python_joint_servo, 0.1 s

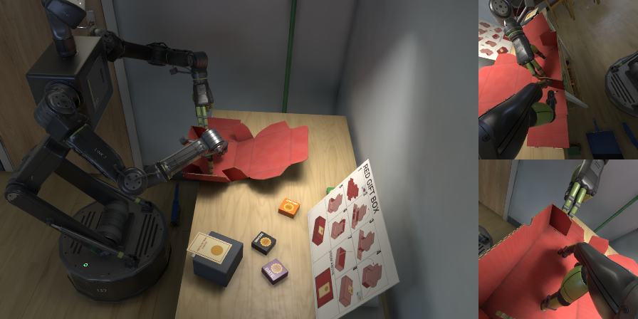R joints 49 22 -47 79 77 -76 -50, 501 -45 795, 0 3 -100, 4 100 3, 96, tips 16 -10 123, 24 106 124, 7 107 125, -10 40 66, -21 39 60. L joints 44 46 -42 110 77 -85 -26, 422 179 850, -5 15 -99, -28 94 16, 39, tips 26 -84 88, 24 -133 107, 3 -142 112, -9 -38 59, -21 -38 54. Torso joints 369. Base. Camera 640 -1244 1888, -2 74 -67, 100 5 2
right.servo_j([0.851, 0.379, -0.829, 1.382, 1.340, -1.335, -0.873])
right.gripper.move(0.096)
right.move_thumb(0.016, -0.010, 0.123)
right.move_index(0.024, 0.106, 0.124)
right.move_middle(0.007, 0.107, 0.125)
right.move_ring(-0.010, 0.040, 0.066)
right.move_little(-0.021, 0.039, 0.060)
left.servo_j([0.764, 0.805, -0.727, 1.915, 1.339, -1.478, -0.449])
left.gripper.move(0.039)
left.move_thumb(0.026, -0.084, 0.088)
left.move_index(0.024, -0.133, 0.107)
left.move_middle(0.003, -0.142, 0.112)
left.move_ring(-0.009, -0.038, 0.059)
left.move_little(-0.021, -0.038, 0.054)
torso.move(0.369)
base.move(0.000, 0.000, 0.000)

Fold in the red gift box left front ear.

right.servo_j([0.850, 0.373, -0.843, 1.365, 1.324, -1.337, -0.868])
right.gripper.move(0.086)
right.move_thumb(0.016, -0.006, 0.124)
right.move_index(0.024, 0.105, 0.124)
right.move_middle(0.005, 0.105, 0.127)
right.move_ring(-0.010, 0.039, 0.066)
left.servo_j([0.836, 0.702, -0.819, 1.923, 1.270, -1.572, -0.383])
left.move_index(0.024, -0.135, 0.105)
left.move_middle(0.004, -0.140, 0.114)
left.move_ring(-0.010, -0.037, 0.059)
left.move_little(-0.020, -0.037, 0.054)
